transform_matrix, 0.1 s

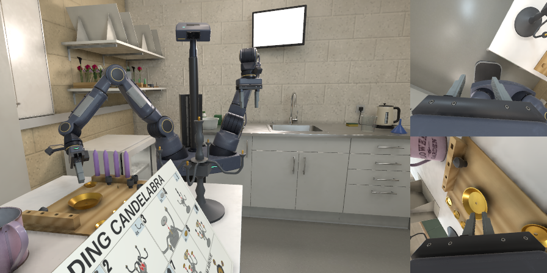R 373 -527 985, 59 26 -77, -71 -30 -64, 15. L 304 196 1244, 12 0 -99, 0 -100 0, 60. Base. Camera 1343 -249 1330, -96 22 -20, 22 97 -1
right matrix: 0.396 -0.707 0.586 0.373 -0.918 -0.302 0.256 -0.527 -0.004 -0.639 -0.769 0.985; gripper: 0.015
left matrix: 0.993 0.002 0.116 0.304 0.002 -1.000 -0.001 0.196 0.116 0.001 -0.993 1.244; gripper: 0.060
base: 0.000 0.000 0.000

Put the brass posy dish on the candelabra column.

right matrix: 0.396 -0.705 0.588 0.376 -0.918 -0.307 0.251 -0.528 0.004 -0.639 -0.769 0.960
